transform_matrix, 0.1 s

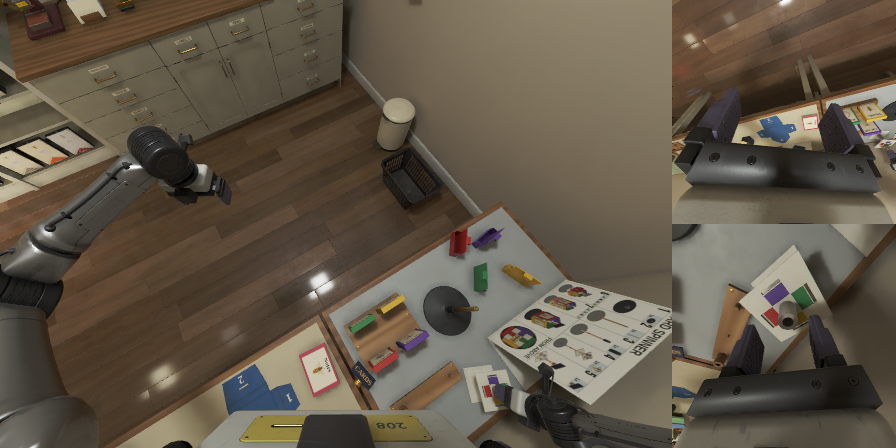R -7 -506 158, 2 -1 -100, -34 -94 0, 55. L 494 325 442, 0 0 -100, 0 -100 0, 94. Base. Camera 215 0 985, 35 0 -94, 0 -100 0
right matrix: 0.939 -0.344 0.024 -0.007 -0.344 -0.939 -0.008 -0.506 0.025 -0.001 -1.000 0.158; gripper: 0.055
left matrix: 1.000 0.000 -0.001 0.494 0.000 -1.000 -0.001 0.325 -0.001 0.001 -1.000 0.442; gripper: 0.094
base: 0.000 0.000 0.000

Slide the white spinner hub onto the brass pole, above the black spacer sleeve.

right matrix: 0.939 -0.343 0.004 -0.012 -0.343 -0.939 -0.001 -0.509 0.004 0.000 -1.000 0.157
left matrix: 1.000 0.000 0.000 0.494 0.000 -1.000 0.000 0.325 0.000 0.000 -1.000 0.443
